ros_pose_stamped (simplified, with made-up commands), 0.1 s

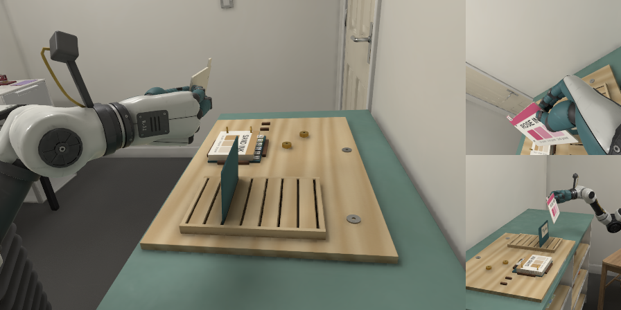R 589 -213 276, 52 85 -2, 85 -52 -10, 0, tips 15 40 123, 18 53 124, 6 50 124, -10 42 56, -22 41 51. Base. Camera 478 -728 404, 29 86 -43, 93 -35 -9
pose: {position: {x: 0.5887, y: -0.2129, z: 0.2760}, orientation: {x: -0.640, y: -0.318, z: -0.593, w: 0.372}}
gripper: {position: 0.0000}
thumb: {thumb_x: 0.0146, thumb_y: 0.0401, thumb_z: 0.1232}
index: {index_x: 0.0180, index_y: 0.0528, index_z: 0.1244}
middle: {middle_x: 0.0055, middle_y: 0.0503, middle_z: 0.1244}
ring: {ring_x: -0.0100, ring_y: 0.0421, ring_z: 0.0563}
little: {little_x: -0.0216, little_y: 0.0414, little_z: 0.0509}
base: {forward: 0.0000, left: 0.0000, turn_left: 0.000}

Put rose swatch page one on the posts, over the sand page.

pose: {position: {x: 0.6062, y: -0.1889, z: 0.2762}, orientation: {x: -0.673, y: -0.263, z: -0.559, w: 0.406}}
thumb: {thumb_x: 0.0180, thumb_y: 0.0700, thumb_z: 0.1073}
index: {index_x: 0.0198, index_y: 0.0356, index_z: 0.1162}
middle: {middle_x: 0.0047, middle_y: 0.0359, middle_z: 0.1159}
ring: {ring_x: -0.0104, ring_y: 0.0418, ring_z: 0.0567}
little: {little_x: -0.0212, little_y: 0.0414, little_z: 0.0507}
base: {forward: 0.0000, left: -0.0001, turn_left: 0.000}
